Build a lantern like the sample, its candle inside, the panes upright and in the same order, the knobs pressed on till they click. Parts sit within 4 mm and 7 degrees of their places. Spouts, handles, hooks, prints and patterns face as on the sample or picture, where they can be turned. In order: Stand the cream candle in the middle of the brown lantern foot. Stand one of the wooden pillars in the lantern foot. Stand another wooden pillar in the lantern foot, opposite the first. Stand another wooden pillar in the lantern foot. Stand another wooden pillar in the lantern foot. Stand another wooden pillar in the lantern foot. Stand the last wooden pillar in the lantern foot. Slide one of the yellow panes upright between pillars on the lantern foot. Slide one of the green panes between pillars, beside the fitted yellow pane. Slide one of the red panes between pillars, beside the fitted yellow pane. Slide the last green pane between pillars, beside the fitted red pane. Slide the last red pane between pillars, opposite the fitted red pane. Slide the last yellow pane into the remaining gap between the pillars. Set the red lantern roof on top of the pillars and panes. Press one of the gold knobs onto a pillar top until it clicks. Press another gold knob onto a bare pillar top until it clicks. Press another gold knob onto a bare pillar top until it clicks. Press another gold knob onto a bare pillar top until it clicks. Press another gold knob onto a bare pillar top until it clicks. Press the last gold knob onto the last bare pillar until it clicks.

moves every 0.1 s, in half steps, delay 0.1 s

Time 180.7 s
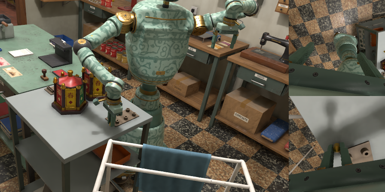C529 R483702530500600500445500583017e436626581 L621612605500600501405500470110e665565661

R432436541501526498500
R430436542502526501500
R430436542502528501500
R432436543502528501500
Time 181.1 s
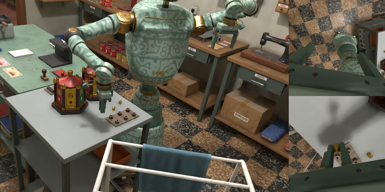C529 R469689539500600499462501592017e422616592 L621612605500600501405500470110e665565661

R432436543502526501500
R430436542502526501500
R430436542500528500500
R430438542500528500500
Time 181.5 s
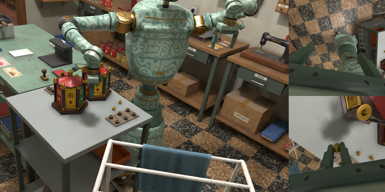C529 R454675548500600499482501598017e412607607 L621612605500600501405500470110e665565661

R435446540502524501500
R443462534502520501500
R460490522502516501500
R480514513500512500500
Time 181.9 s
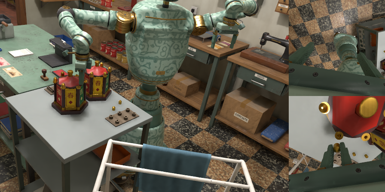C529 R440663557500600499500501600017e407599621 L621612605500600501405500470110e665565661

R493514504
R498504501
hold
hold
R498506499
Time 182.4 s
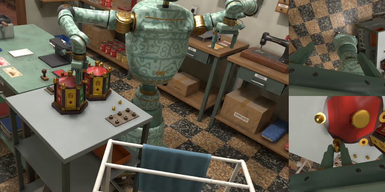C529 R437665559500600499506501600017e407598624 L621612605500600501405500470110e665565661

R498512499502500501500
R499514502
R499514502
R500512500
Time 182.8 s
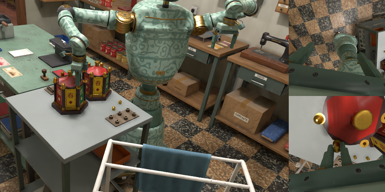C529 R437668559500600500505500600017e407598623 L621612605500600501405500470110e665565661

R500512500
R500514500
R500514500
R499520502
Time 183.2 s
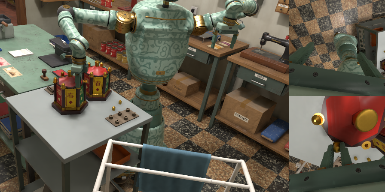C529 R437670559500600500506500600017e407598622 L621612605500600501405500470110e665565661

R498526501
hold
hold
R499516502
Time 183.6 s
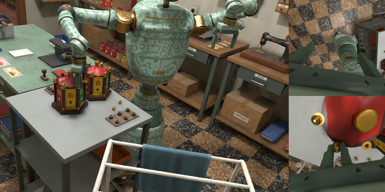C529 R437670559499600499506501600017e407598622 L622612605500600500405500470110e665565661

R499508502
R499506502
hold
hold
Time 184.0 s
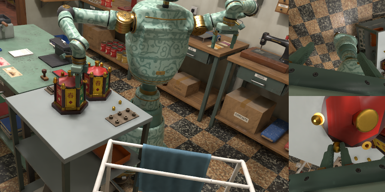C529 R437670559500600499506501600017e407598622 L621612605500600501405500470110e665565661

R500500500500500500500
hold
hold
hold
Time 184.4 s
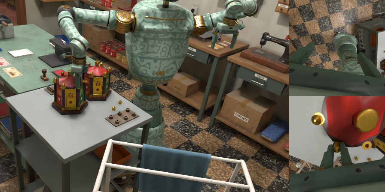C529 R437670558500600499506501600017e407598623 L621612605500600501405500470110e665565661

R499500502500500500516
hold
hold
R500498500
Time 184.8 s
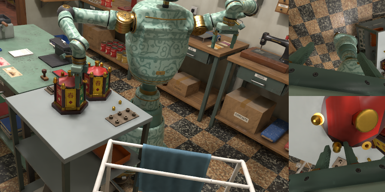C529 R437670559500600499506501600033e407598623 L621612605500600501405500470110e665565661

hold
R500492500
R500482500
R503474503
R509466505
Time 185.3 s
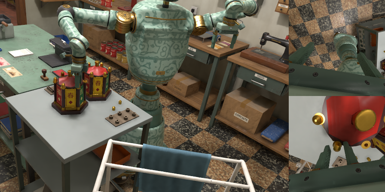C529 R437668559500600499506501600033e407598623 L621612605500600501405500470110e665565661

R527458508
R549446512502500499500
R568442517
R579446520500500500500
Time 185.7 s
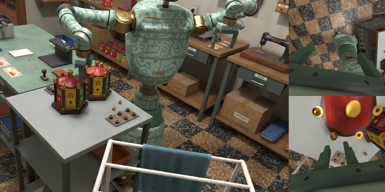C529 R443659560500600500506500600033e407597623 L621612605500600501405500470110e665565661

R583452522
R579454520
R564464516
R545476511
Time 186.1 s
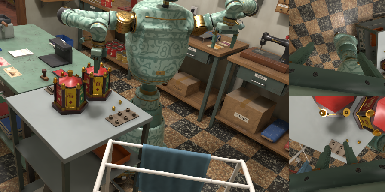C529 R460647564500600499506501600033e409600615 L621612605500600501405500470110e665565661

R525486507
R510494503
hold
hold
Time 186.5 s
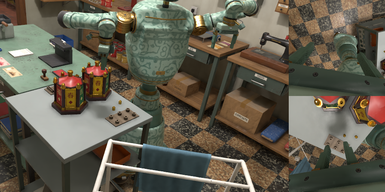C529 R467644566500600500506500600033e411602610 L621612605500600501405500470110e665565661

hold
R499500502 B496502493
B486505478
B474509460
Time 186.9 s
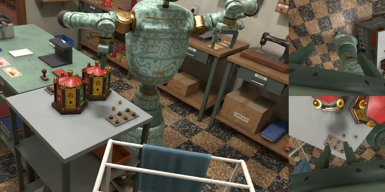C529 R465644568500600500507500600033e410602612 L621612604500600501404500472110e665565661

B466513448
B463515443
B465514445
B472511456
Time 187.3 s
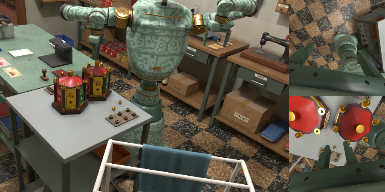C529 R450644602500600500525500597033e404602655 L609612609500600500401500489110e663565655

B483507472
hold
hold
B500500500
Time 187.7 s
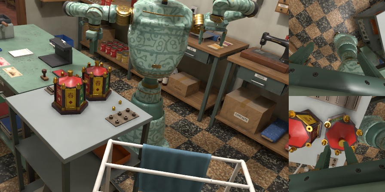C529 R447644611500600499530500595033e403602667 L606612610500600500400500494110e662565654

R502500499
R515502492499500496500
R531508471501498490500
R552514450502494484500e511520441
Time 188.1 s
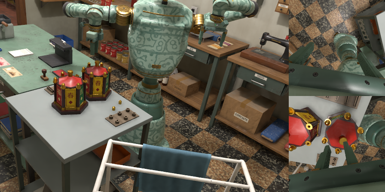C529 R449645609502600500530500595033e404603665 L606612610500600500400500494110e662565654

R568514436505492483500e523516417
R580508429503490488500e534508402
R589502428502490494500e547492393
R587496427500490500500e556472397
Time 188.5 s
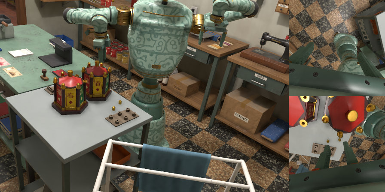C529 R465647594513599504523493597033e409606648 L606612610500600500400500494110e662565654

R580490429498490506500e562460405
R566486437495492511500e561446424
R548484447492494514500e559446440
R530482459492498514500e544456461
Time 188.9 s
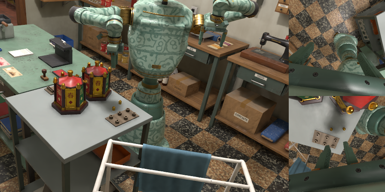C529 R481645579506600503517496598033e422598627 L606612610500600501400500494110e662565653

R518486474493500510500e529468477
R508492488e513482491
hold
hold
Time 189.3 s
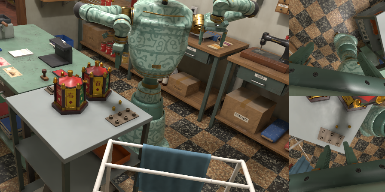C529 R484643574500600500517500599033e429590621 L606612610500600501400500494110e662565654

hold
R499500502500500500503
R499508502
R499520502
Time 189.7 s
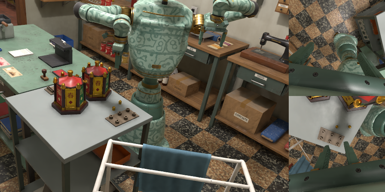C529 R484643574500600500517500599036e429590621 L606612610500600501400500494110e662565654

R499540502
R500556500
R500550500
R499538502
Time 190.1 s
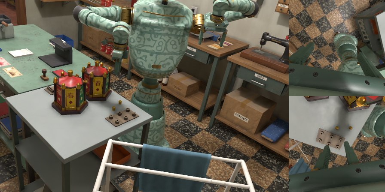C529 R484653574500600500517500599036e428595620 L606612610500600501400500494110e662565654

R499542502
R499554502
R499576502
R500592500
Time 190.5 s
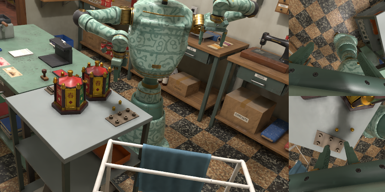C529 R484664574500600500517500599036e428601620 L606612610500600501400500494110e662565654

R499602502
R499602502
R499600502
R499592502
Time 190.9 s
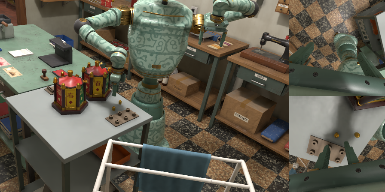C529 R484687574500600500517500599036e430612619 L606612610500600501400500494110e662565654

R500570500
R500546500
R499522502
hold
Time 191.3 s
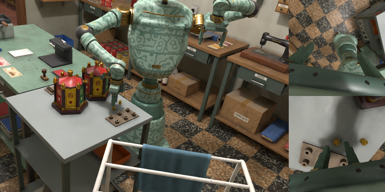C529 R484701574500600500517500599036e432620618 L606612610500600501400500494110e662565654

R500500500
hold
R502502501
R502514501501500498500
R500528500
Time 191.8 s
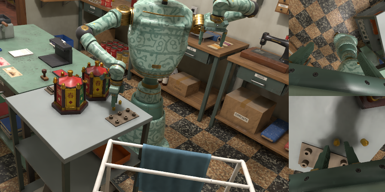C529 R484702574500600500517500599036e433621618 L606612610500600501400500494110e662565654

R500534500
R500530500
R500518500
hold
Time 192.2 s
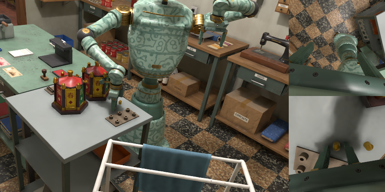C529 R484709574501600500517500599036e434625618 L606612610500600501400500494110e662565654

hold
R500500500500500500464
hold
hold
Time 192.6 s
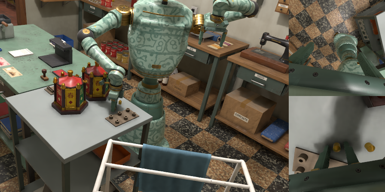C529 R484709574501600500517500599021e434625618 L606612610500600501400500494110e662565654

R499498502
hold
R500488500
R498476499
R493462502e487474501
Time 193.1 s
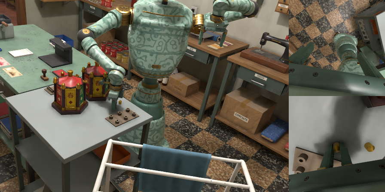C529 R484708574501600500517500599016e434625618 L606612610500600501400500494110e662565654

R483450501
R462436502
R445428503
R434426504
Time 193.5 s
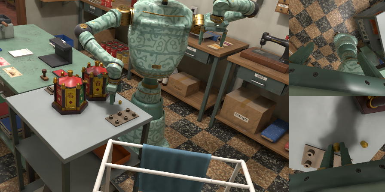C529 R479697574501600500517500599016e429618621 L606612610500600501400500494110e662565654

R428426505
R426426504
R426426504
R424426503
